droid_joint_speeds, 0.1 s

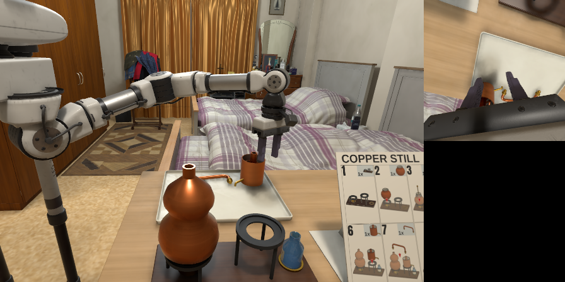R joints -51 104 88 73 77 95 32, 830 143 182, 0 0 -100, -82 -58 0, 48. Torso joints 633. Base. Camera 667 -556 477, -1 94 -34, 100 3 3

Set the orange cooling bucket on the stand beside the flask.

[-0.26, -0.08, -0.03, -0.23, 0.08, 0.01, 1.09, 0.57, 0.000, 0.000, 0.000, 0.00]
